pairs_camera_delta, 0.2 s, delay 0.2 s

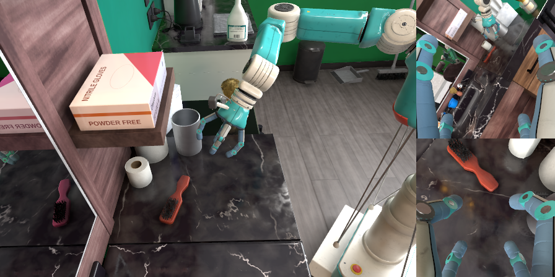R 18 16 727, -50 81 31, 12 -29 95, 73, tips 0 -43 123, 44 0 123, 0 43 123, -43 0 123. L 565 81 426, -89 -17 43, 45 -52 73, 126, tips 0 73 123, 73 0 123, 0 -73 123, -73 0 123. Camera 605, -5 -74 -68

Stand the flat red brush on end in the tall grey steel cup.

R: position x=-68 y=+62 z=-18 rotation rx=-2.2 ry=-10.2 rz=-6.7 grip=+1 thumb thumb_x=+0 thumb_y=+0 thumb_z=+0 index index_x=+0 index_y=+0 index_z=+0 middle middle_x=+0 middle_y=+0 middle_z=+0 ring ring_x=+0 ring_y=+0 ring_z=-1 | L: position x=+0 y=+0 z=+0 rotation rx=+0.0 ry=+0.0 rz=+0.1
